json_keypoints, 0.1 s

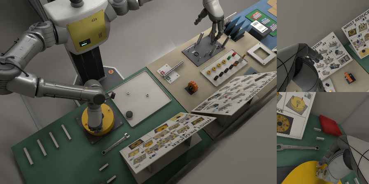R 592 -234 85, 0 0 -100, 78 -62 0, 6, tips 16 36 134, 16 69 136, 7 47 80, -11 44 71. L 591 383 404, 0 0 -100, -100 0 0, 104, tips 9 10 133, 25 -112 135, 7 -113 135, -11 -113 131. Base. Camera 915 -279 1025, -35 31 -88, 60 80 4
{"right": {"points": [592.1, -233.7, 205.4, 582.1, -226.0, 85.4, 602.5, -242.1, 85.5], "thumb": [16.1, 35.8, 134.4], "index": [16.3, 69.2, 136.3], "middle": [7.1, 46.9, 80.4], "ring": [-10.7, 43.7, 71.1]}, "left": {"points": [591.8, 382.8, 524.3, 529.6, 382.7, 404.4, 653.3, 382.7, 404.1], "thumb": [8.8, 9.9, 133.1], "index": [24.9, -112.5, 134.8], "middle": [6.5, -112.6, 135.3], "ring": [-11.3, -113.2, 131.3]}, "base": [0.0, 0.0, 0.000]}

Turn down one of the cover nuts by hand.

{"right": {"points": [603.9, -244.8, 205.0, 594.0, -237.4, 85.0, 613.3, -252.7, 85.0], "thumb": [16.1, 34.9, 134.3], "index": [16.7, 65.2, 135.5], "ring": [-10.7, 43.7, 71.2]}, "left": {"points": [590.5, 381.2, 525.3, 528.3, 381.1, 405.5, 652.0, 381.1, 405.1]}, "base": [-0.2, -0.2, 0.000]}
